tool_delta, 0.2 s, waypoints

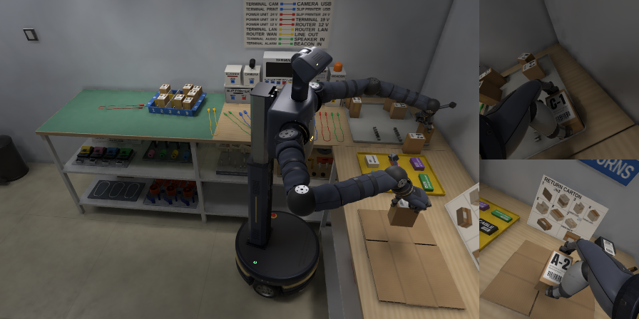R 584 861 793, 4 97 26, 99 0 -15, 73, tips 15 2 125, 24 91 126, 6 91 125, -10 43 56, -22 42 51. L 1023 985 1499, 25 97 -4, -15 0 -99, 73, tips 15 -3 125, 24 -91 125, 6 -92 125, -10 -40 62, -21 -39 56. Base. Camera 1091, -2 62 78, 100 3 0

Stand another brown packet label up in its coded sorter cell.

R501500500499500501486t501524499i499488500m500488498r500500500l501499501 L501501459500500500485t501475499i499513500m500511499r500500496l500499496 B500500499
